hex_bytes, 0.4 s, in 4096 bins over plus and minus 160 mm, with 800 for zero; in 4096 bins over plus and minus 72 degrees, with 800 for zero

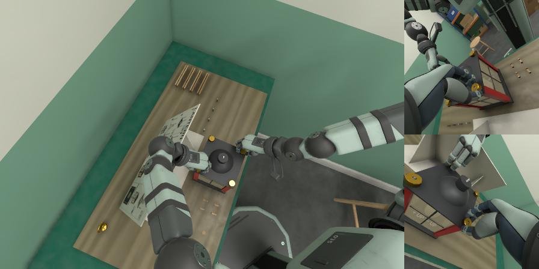R 209 688 222, -6 100 3, -86 -6 51, 14, tips 12 26 104, 21 52 106, 5 53 105, -8 35 48. L 45 689 157, 7 100 0, -100 7 2, 15, tips 13 -26 104, 20 -53 105, 6 -53 105, -8 -34 49. Base. Camera 880, 8 92 38, 100 -8 0

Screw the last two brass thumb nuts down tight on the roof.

8047FF7F67F27B8C0FFE78008008008008008008008008008008107F37FF807803802841C10FE18008008008008008008008008008007F37F2800800800
